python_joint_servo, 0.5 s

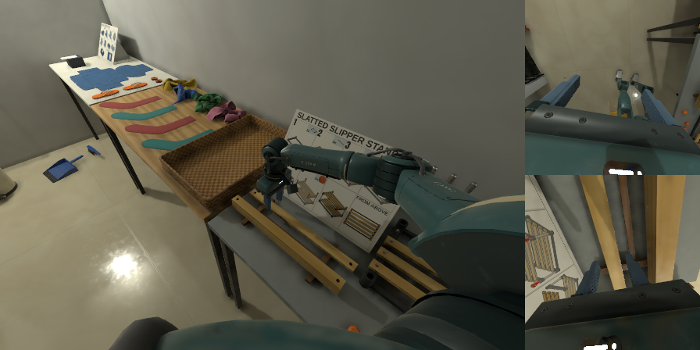R joints 58 38 -73 68 -112 78 9, 533 -282 848, -1 0 -100, -34 94 0, 46. L joints 117 68 -102 112 -76 98 -136, 399 318 1153, 0 0 -100, 0 -100 0, 110. Torso joints 482. Base. Camera 105 -36 1416, 67 -32 -67, -43 -90 0
right.servo_j([1.013, 0.666, -1.271, 1.192, -1.947, 1.362, 0.152])
right.gripper.move(0.046)
left.servo_j([2.037, 1.187, -1.783, 1.951, -1.327, 1.714, -2.378])
left.gripper.move(0.110)
torso.move(0.482)
base.move(0.000, 0.000, 0.000)

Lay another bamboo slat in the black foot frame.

right.servo_j([0.986, 0.650, -1.277, 1.152, -1.959, 1.309, 0.137])
